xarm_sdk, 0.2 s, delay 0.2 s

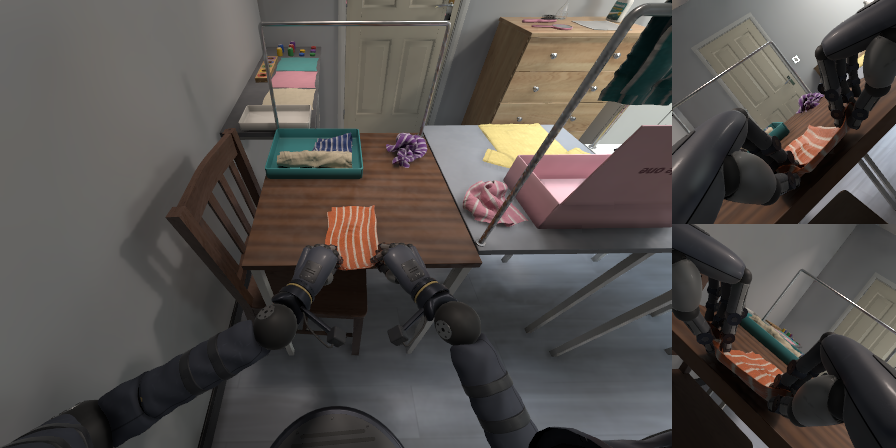R 472 -129 825, 62 26 -74, 68 29 67, 0, tips 15 38 126, 23 51 126, 4 52 126, -13 47 122, -27 49 109. L 476 -31 825, 58 -33 -75, -65 37 -67, 0, tips 16 -38 125, 23 -50 126, 4 -49 126, -13 -46 121, -28 -49 109. Base. Head -4 48. Camera 129 -5 1347, 67 -5 -74, -7 -100 0
right.set_servo_cartesian([471.7, -129.0, 824.8, 138.0, 0.1, 113.2])
right.set_gripper_position(0)
right.move_thumb(15.3, 37.8, 125.9)
right.move_index(22.6, 50.9, 125.9)
right.move_middle(4.3, 51.6, 126.4)
right.move_ring(-12.8, 46.7, 122.0)
right.move_little(-27.3, 49.2, 109.4)
left.set_servo_cartesian([476.0, -30.9, 824.5, -138.2, 0.0, -119.8])
left.set_gripper_position(0)
left.move_thumb(15.5, -38.0, 125.3)
left.move_index(22.6, -49.9, 125.6)
left.move_middle(4.3, -48.6, 125.6)
left.move_ring(-12.8, -46.5, 121.1)
left.move_little(-27.8, -48.9, 109.4)
base.move(0.0, 0.0, 0.0)
head.move(-4.1, 48.0)

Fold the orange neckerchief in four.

right.set_servo_cartesian([470.1, -126.2, 870.7, 144.1, -0.1, 114.2])
right.move_thumb(16.7, 57.1, 119.1)
right.move_index(20.3, 39.8, 121.5)
right.move_middle(4.7, 46.2, 123.9)
right.move_little(-27.4, 49.1, 109.4)
left.set_servo_cartesian([474.1, -26.8, 869.4, -144.2, 0.1, -120.8])
left.move_thumb(17.0, -56.4, 118.7)
left.move_index(20.6, -40.4, 121.8)
left.move_middle(4.3, -45.0, 123.5)
base.move(0.1, 0.0, 0.0)
